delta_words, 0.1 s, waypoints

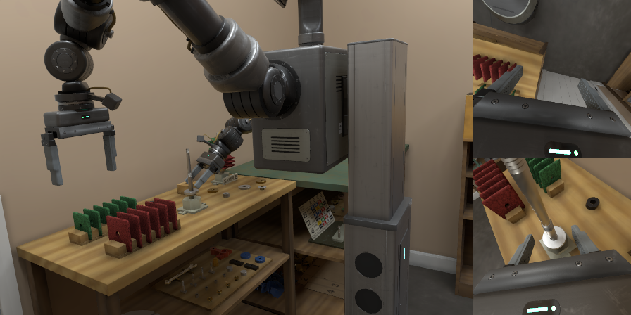R -173 321 1252, -66 64 -39, -50 0 86, 74. L -305 145 704, 0 100 0, -55 0 -84, 110. Base. Camera 418, -1 19 98, 100 6 0

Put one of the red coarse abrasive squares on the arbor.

R right 70 up 70 away 40 tipaway 0 L right 0 B500500500
